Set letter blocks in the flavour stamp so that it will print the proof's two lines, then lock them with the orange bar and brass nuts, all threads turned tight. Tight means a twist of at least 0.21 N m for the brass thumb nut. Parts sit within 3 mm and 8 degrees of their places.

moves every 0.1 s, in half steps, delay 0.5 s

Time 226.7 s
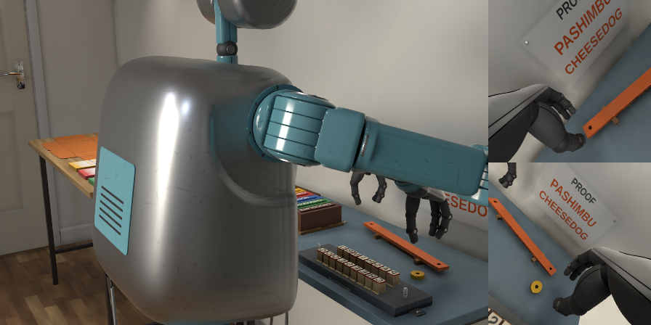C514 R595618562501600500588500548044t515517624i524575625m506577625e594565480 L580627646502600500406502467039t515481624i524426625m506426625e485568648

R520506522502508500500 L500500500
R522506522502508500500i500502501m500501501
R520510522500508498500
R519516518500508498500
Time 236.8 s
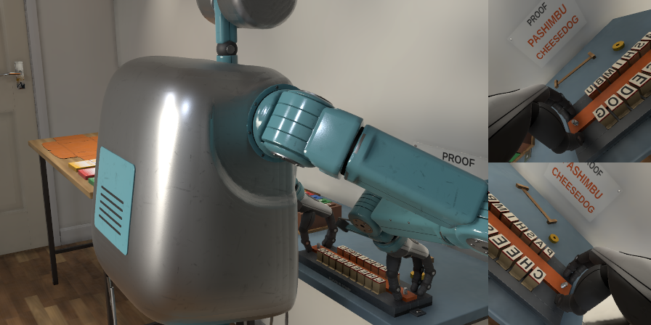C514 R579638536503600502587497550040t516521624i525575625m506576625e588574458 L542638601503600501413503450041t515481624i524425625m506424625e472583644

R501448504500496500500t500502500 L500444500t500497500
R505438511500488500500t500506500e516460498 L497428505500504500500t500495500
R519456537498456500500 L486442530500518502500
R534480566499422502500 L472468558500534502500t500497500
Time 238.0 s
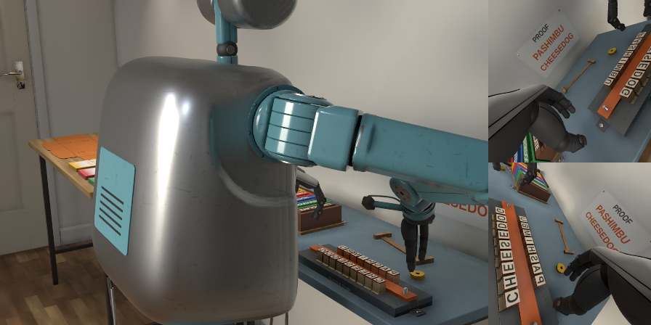C514 R587626554500600499528501596044t515517625i524576625m506576625e596553465 L532623619501600501401501485044t516483625i524424626m507424626e444557653

R506530517500478500500 L468500565500538502500
R505534511500484500500 L467500567500540500500
R502532510500490500500 L462500575500544500500
R503528503 L459500579500548502500
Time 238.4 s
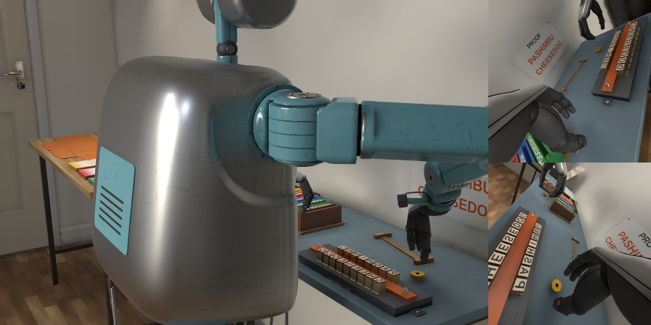C514 R593626564500600500491501600044t515517625i524576625m506576625e597547477 L526623630501600500400501507044t516483625i524424626m507424626e435550651

R502520500 L460502581500550502500
R500512498 L458508584500552500500
L461520577500548500500
L476542547500530500500
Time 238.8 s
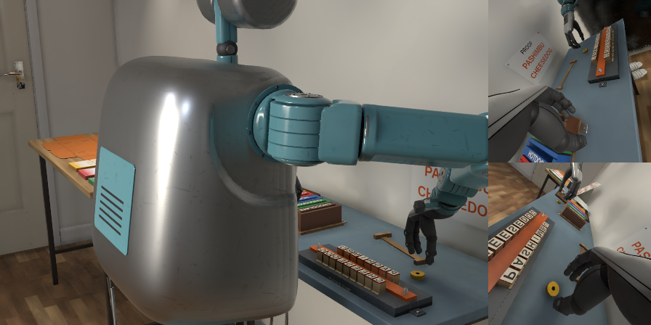C514 R594633568500600500475500597044t515517625i524576625m506576625e596554481 L518623647500600500407500537044t516483625i524424626m507424626e432547650

R500500500 L492558516
L499552502
L498534500
L499516502502500500500
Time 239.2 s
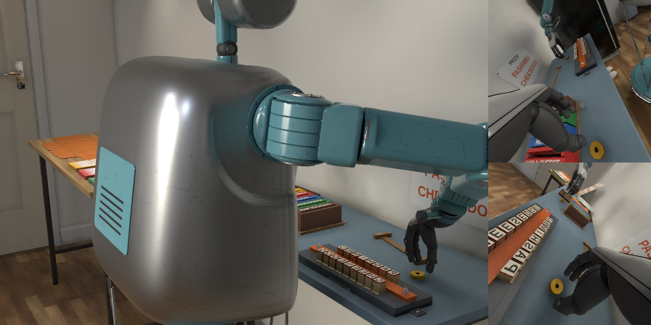C514 R595636568500600500475500597044t515517625i524576625m506576625e596556481 L509625664500600499426501567044t516483625i524424626m507424626e437550652

hold
L502500500
hold
hold
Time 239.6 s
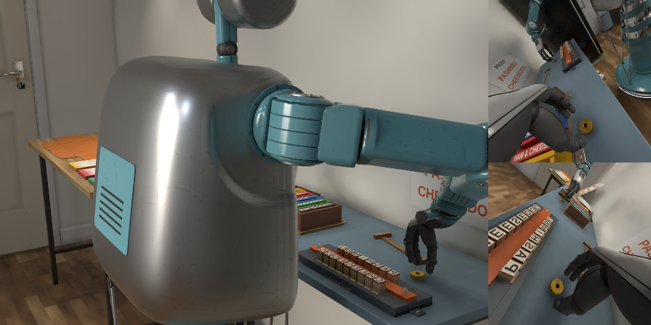C514 R595636568500600500475500597044t515517625i524576625m506576625e596556481 L508634666500600499429500571044t516483625i524424626m507424626e441554652

hold
hold
R499500502
hold
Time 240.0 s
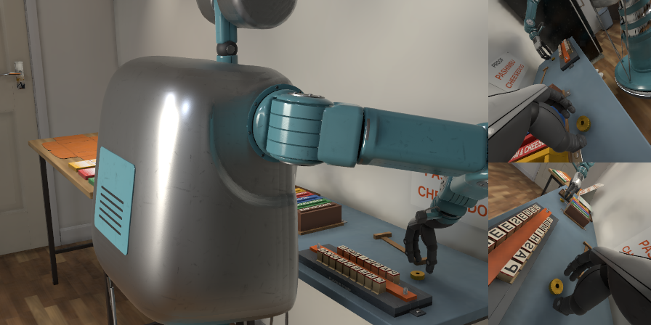C514 R595636568500600500475500597044t515517625i524576625m506576625e596556481 L508636666500600500429500571044t516483625i524424626m507424626e441555652

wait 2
R497502503 L498502492
R491508504e500496508 L499506486
R491522504e498504511 L499520488e504500501
R497532503 L499534494e513506503
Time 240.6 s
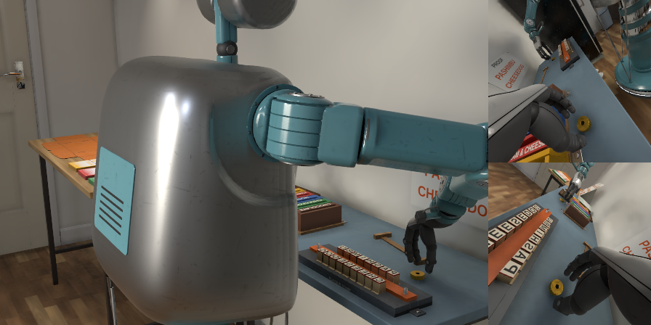C514 R594636568500600500475500597044t515517625i524576625m506576625e596556481 L508636666500600500429500571044t516483625i524424626m507424626e441555652

R500532500 L500532498
R500522500t500504500i500498501m500497500 L500524500t499496500i500504500m500504500
R500510500t500506500i500496501m500495500 Lt499494500i500506500m500506500
Ri500495500m500495500 L500504500i500506500
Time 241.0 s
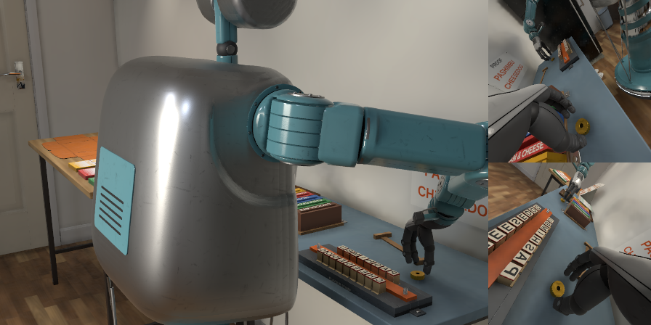C514 R593639569500600500475500597044t515517625i524576625m506576625e596556483 L508638664500600500429500571044t516483625i524424626m507424626e441554652

Rt500506500i500494500m500495500 Lt500494500i500506500m500506500
Rt500506500i500493500m500495500 Lt500494500i500506500m500506500
Rt500506500m500495500 Lt500494500i500507500m500506500
Rt500507500i500494500m500495500 Lt500494499i500507499m500506499
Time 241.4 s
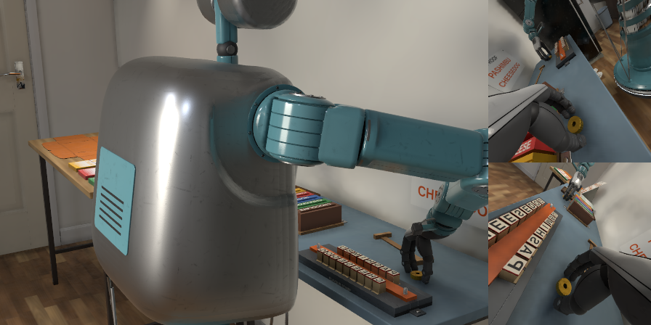C514 R593642569500600500475500597039t515520625i524574626m506573625e595560484 L508643664500600500429500571038t515480625i524427626m507427626e443556653

Rt500507500i500498500m500495500 Lt500497499i500502499m500502499
Rt500503499i500497499m500499499 Lt501493498i499502499m500502499
Rt501507498i500496499m500498499 Lt501488497i499504499m500504498
Rt501511496i499494498m500496498 Lt501487497i499506499m500505498
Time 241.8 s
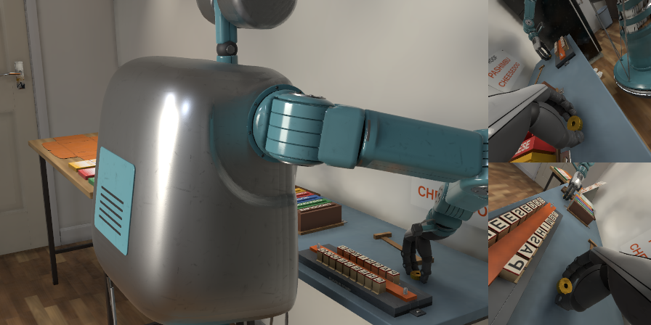C514 R593642569500600500475500597027t515526625i524567626m506567625e595560484 L508642664500600500429500571025t515475625i524434626m507434626e443556653

Rt501513496i499493498m500495498 Lm499506498
L500498500i499506498
R500488500 L500484500
R500474500 L500466500
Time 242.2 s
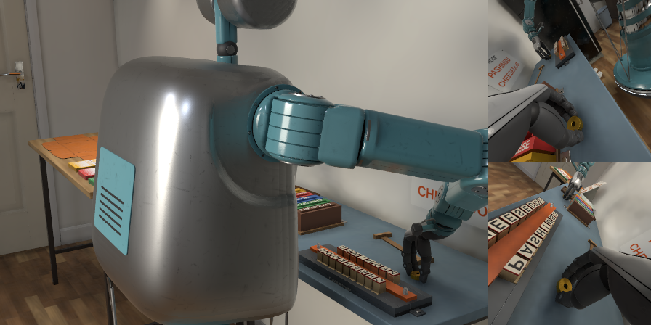C514 R593642569500600500475500597024t515526625i524565626m506566625e595560484 L508643664500600500429500571023t515473625i524435626m507434626e443556653

R500448502 L500440500
R500430500500498500500 L501426498
R496436493500492500500e506462482 L510440481500498500500
R491458479500482500500e503480477 L521468458500496500500
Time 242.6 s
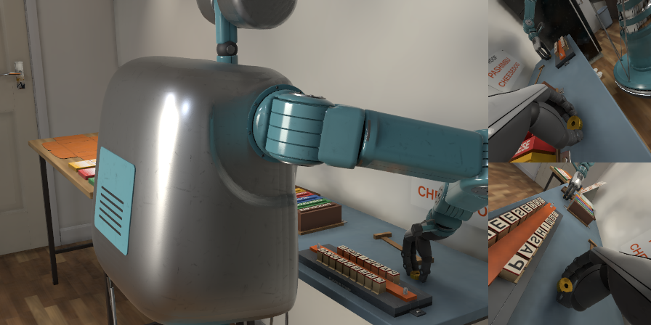C514 R593642569500600500475500597022t515528624i524565626m506565625e595559484 L508642664500600500429500571022t515473624i524436625m506435625e442556653

R476480450500452500500e500506463 L538488427500492500500
R462494418500424500500e497524451 L553496401498488500500
R454500400500406502500e495524454 L561498385498486500500
R451500396499402502500e496516466 L563498383500486500500
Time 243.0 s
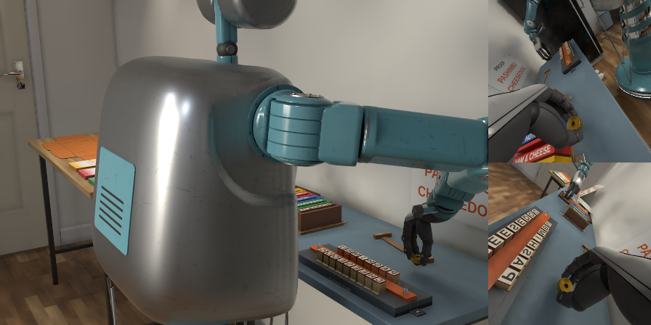C514 R593630568500600500473500596022t515528624i524565626m506565625e597552481 L509629662500600500429500570022t515473624i524436625m506435625e438551652

R453504406498408500500e497508478 L561500385500486500500
R461510421500424500500e499506488 L561500385498486499500
R478518452499452502500 L561500383498486499500
R491522479498480500500 L559500385500486500500
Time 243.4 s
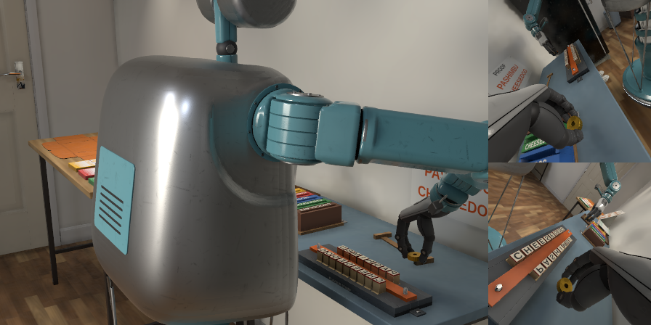C514 R586627553501600500432500573022t515528624i524565626m506565625e596555472 L519627644499600500424499565022t515473624i524436625m506435625e438551652

R497514497 L557502394500486500500
R498506499t502511497 L550506408500488498500
L531514441500492498500
L513522474
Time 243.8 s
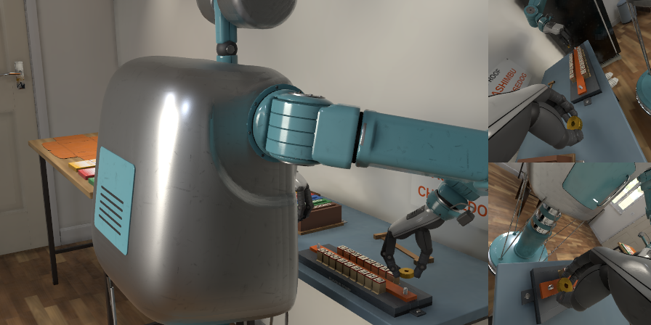C514 R578629537500600501404500528022t515528624i524565626m506565625e596556468 L532627619500600500418500558022t515473624i524436625m506435625e449556654

L503516495
hold
hold
hold
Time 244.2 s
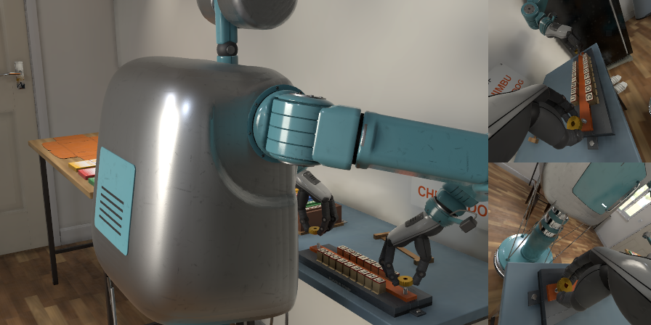C514 R578631537500600500404500527022t515528624i524565626m506565625e596557469 L542629600500600500414500551022t515473624i524436625m506435625e463565653

hold
R502500500 L500500498
L500502498
R502504500 L500504498
R500508500 L500508500
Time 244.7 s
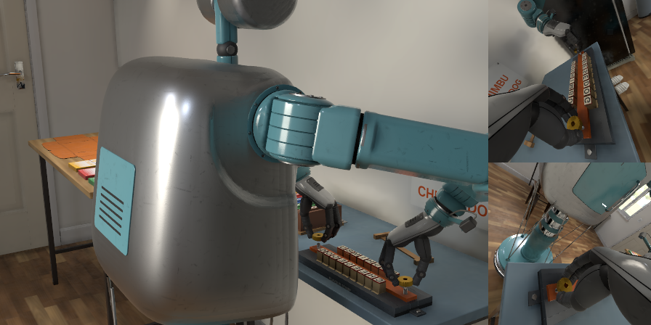C514 R578631537500600500404500527022t515528624i524565626m506565625e596557469 L542631600500600500414500551022t515473624i524436625m506435625e464566653

R500510500 L500512500
R500510500 L500512500
R500510500 L500510498
R500510502 L500510500
hold
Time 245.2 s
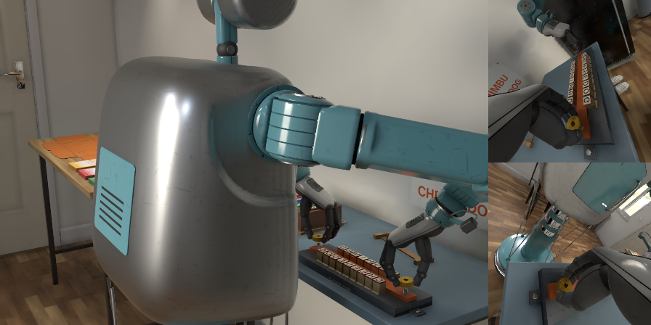C514 R578632537500600500404500527022t515528624i524565626m506565625e595558469 L542632600500600500414500551022t515473624i524436625m506435625e464566652

R500502500
hold
hold
R500500500500530500500 L500502500500530502500
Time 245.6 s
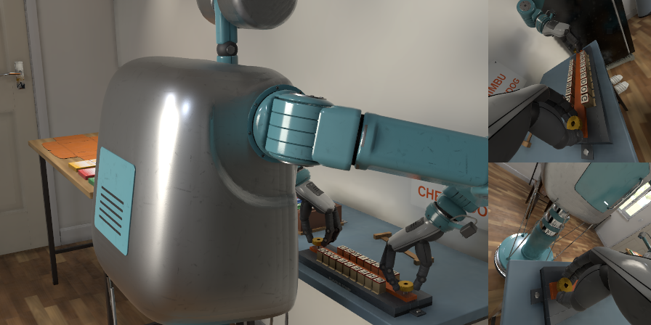C514 R578634537500600500404500527022t515528624i524565626m506565625e595559469 L542634599500600500414500551022t515473624i524436625m506435625e464568652

R500500500500560500500 L500502502500562502500
R500500500500578500500e492486438 L500502502500578500500
R500502500500582500500 L500502502500582500500
R502502500500580500500 L500500500500580500500
R502502500500572500500 L500500500498576500500
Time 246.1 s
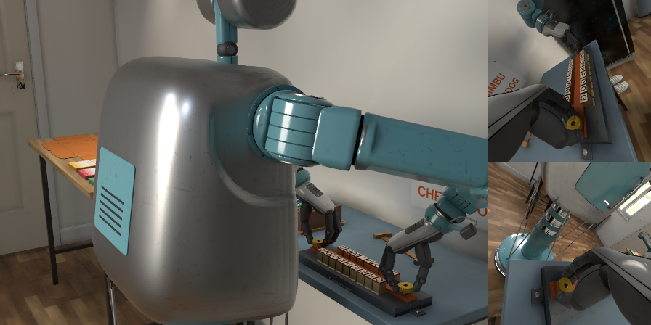C514 R578634537500600500404500529022t515528624i524565626m506565625e595559467 L542634599500600500415500552022t515473624i524436625m506435625e465567652

R500500500500568500500 L500500500498570500500e554504485
R500500500500566500500 L500502500500568500500
R500502500500564502500 L500502500502566500500
R500502500500564502500 L500500500502566500500t499489497i499507498m501505498
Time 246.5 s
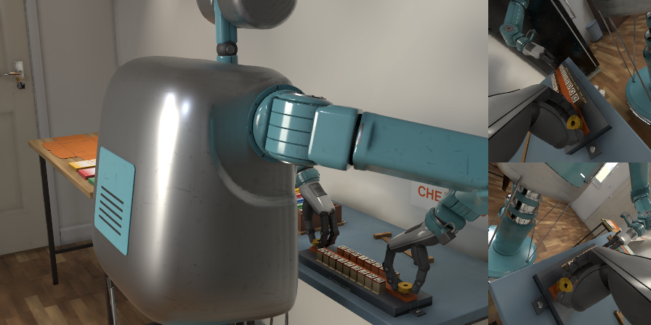C514 R578635537501600500439501579022t515528624i524565626m506565625e593556455 L542634599500600501461499592022t516473624i524435625m506435625e474565652

R500502500500568500500 L500500500500568500500
R500502500500580498500 L500502500500578500500e567498470
R502502500500594498500t504511498i498493498 L500502500502592500500
R502500501500604500500 L500500500502602500500
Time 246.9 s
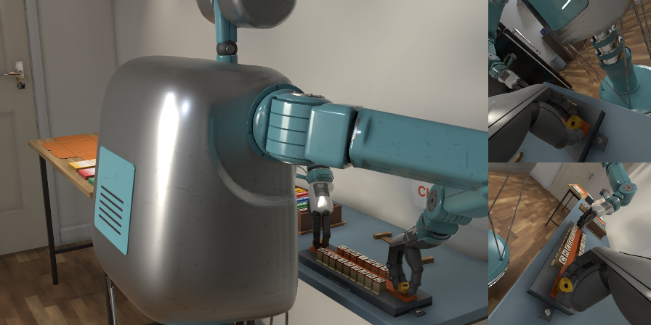C514 R578635537500600499481501598022t515528624i524565625m506565625e591555449 L542634599500600500510500600022t516473624i524435625m506435625e485566649

R502500501500608500500 L500500500502608501500e571492454
R502502501500608498500 L500500500502610500500
R500502500500608498500e488574587 L500502500500610500500e552486459
R500500500500600498500 L502500500500608500500
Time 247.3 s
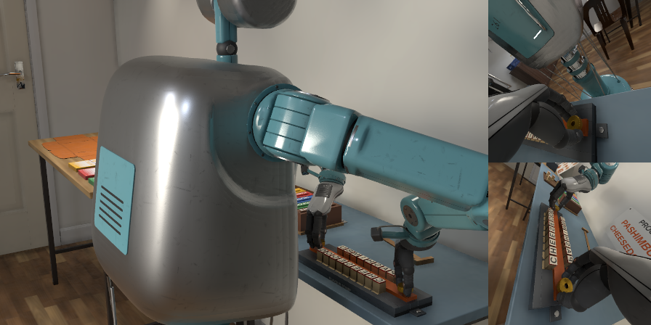C514 R578635537500600499528501596022t514528624i524564625m506565625e587566446 L542635599500600499554500584022t515473624i524436625m507435625e499566643

R500500500498588499500 L502500500500608500500e542464470
R500500500498558499500 L500500500500600500500
R500502500498526499500 L500500500500586500500e526462481
L500500500500556500500
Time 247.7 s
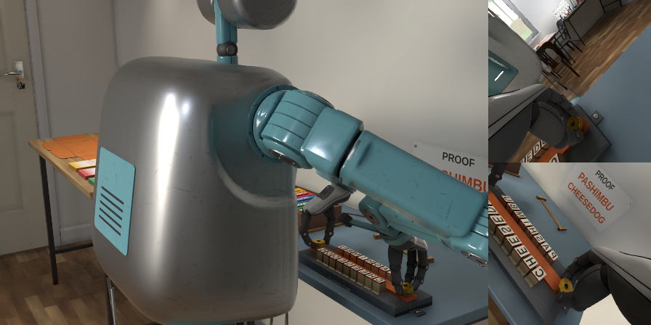C514 R578635537499600500586501550022t515526625i524564625m506564625e584582458 L542635599500600500598500521022t514473624i524436625m507435625e511564634

R500500502
L500502500500504500500
hold
hold
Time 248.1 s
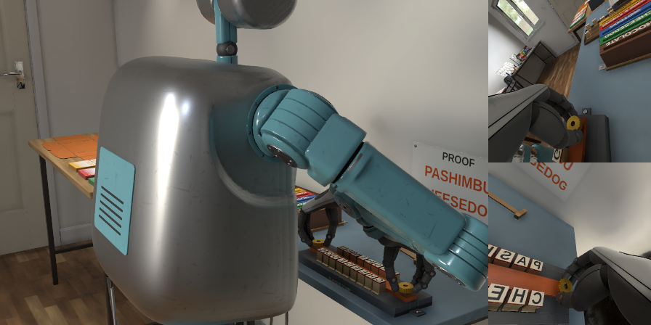C514 R578635537500600501600500501022t515527625i523564625m506564625e581590469 L542635600500600500586500450022t514473624i524436625m507435625e518557629

R500502500500496500500t501508498i500496499m500498499 L500500500500496500500t501492498i499504499m500503499
R500502500500488500500t500502500i500499500m500499500 L500500500500488500500t500498500i500501500m500501500
R500500500500462500500t500499500i500501500m500501500 L502500500500462500500t500501500i500499500m500499500
R498500500500432500500t500498500i500501500m500502500e522454444 L502502500500430500500t500502500i500498500m500499500e492510508
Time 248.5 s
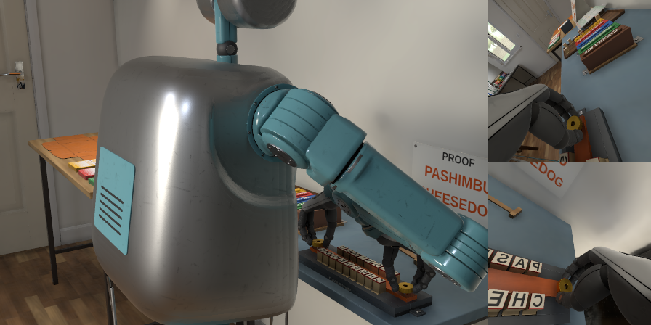C514 R578635537500600500600500499022t515527625i523564625m506564625e581590469 L542635600500600500576500435022t514473624i524436625m507435625e519556628

R500500500500406500500t500498500i500502500m500502500 L502502500500404500500t501502500i500498500m500498500
R500500498498390500500t500498500i500503500m500502500 L500500500500390500500t500503500i500498500m500498500
R500496498500382500500t500496500i500505500m500504500e512416413 L500498500498382500500t500503500i500496500m500496500e459516536
R500494498500382502500t500498500m500504500 L500498502498384500500t500503500
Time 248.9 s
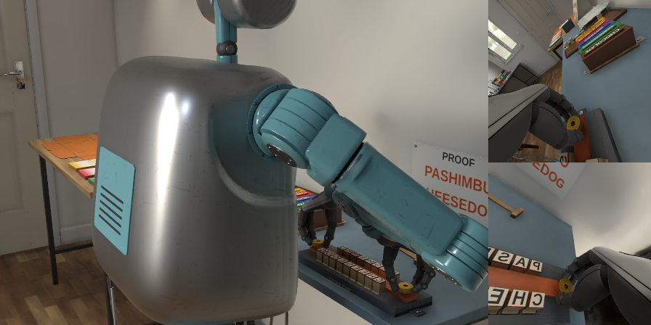C514 R578635537500600500600500506024t515526625i524565625m506564625e582588466 L542635600500600500580500440024t514474624i524435625m507434626e519557629

R501496498500394502500m500503500 L500496502500394500500
R502496500502406501500 L499498502500408502500t501501500e444504542
R502496500502416501500 L499498502498418500500t501500500
R502498501502428501500e530430530 L500498502498428500500
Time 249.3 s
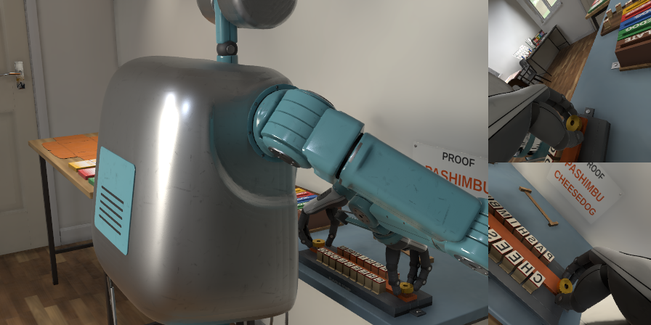C514 R578635537501600499573500569029t515523625i524567625m506567625e586573450 L542635599500600500600500507029t514476624i524433625m507432626e513560634

R502498501500438502500 L498498500500436500500
R504498501500442500500 L498498500500440500500
R504500501500438500500e508504527 L498498500500438500500
R500500502500426500500e501548520 L498500500498428500500e438490527
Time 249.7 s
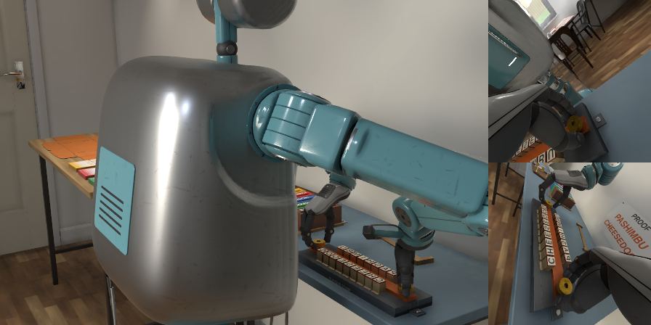C514 R578634536501600500500500600034t515522625i524571626m506571625e589559445 L542634600499600500564501577034t515478624i524429625m507428626e501561642

R498500500500416502500t500501500 L500500500498418499500
R498498500500412502500 L498500500500414498500
R499498502500416502500 L498498500500418500500
R499500502500420500500 L498500500500420500500
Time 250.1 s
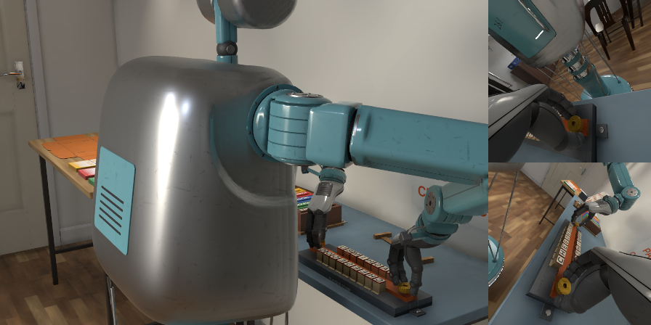C514 R579634536501600501463499593034t515522625i524571626m506571625e593551453 L542634600499600499528501596034t515478624i524429625m507428626e490562648

R500502500500422500500 L500500500498422500500
R500502500500424500500 L499500496498424499500e454508505
R500502500500426500500 L499500496498428499500e450540495
R500502502500426500500 L500500498500426498500e445566486
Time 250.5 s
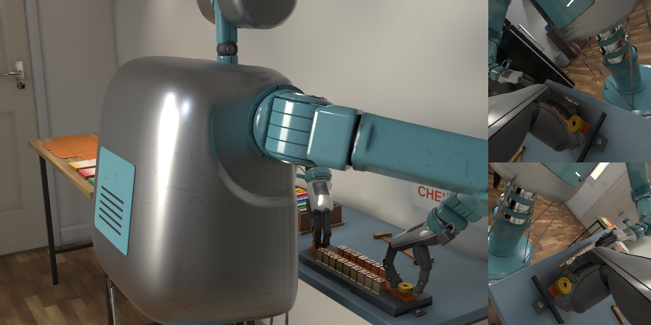C514 R579633537499600501417499556034t515522625i524571626m506571625e594559462 L542634600500600499471501596034t515478624i524429625m507428626e477559653

R500502502498418500500 L500502502500416500500e454576478
R500502502498410499500 L500502502500406500500
R500502502500400498500e490482580 L502502501501396498500
R498502500500390500500t500503500i500498500 L504502501501386498500t500498500i499502500m499502500
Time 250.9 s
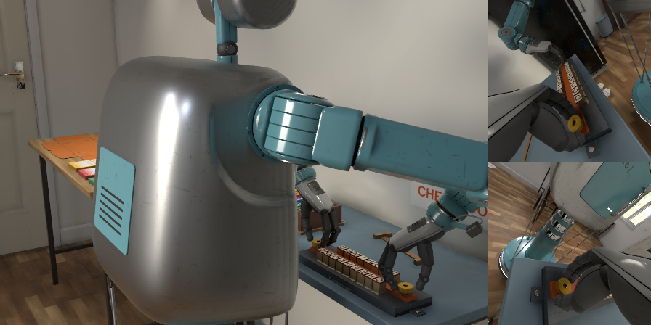C514 R578634537498600501400498497033t515522625i524571626m506571625e595561476 L541634599501600499421502562034t515478624i524429625m507428626e467561654

R500500500500394500500t500507500i500494500m500496501e488476562 L504500499501390498500t500495500i499505500m499506500
R498502499498406500500 L502500500501404498500t500495500i500505500
R500500498500438500500t500506500i500494500m500495500 L502502500502436500500t500495500i500505500m500506500
R498500500500474500500t500502499i500499499m500499499 L500502500502472501500t500498500m500506500
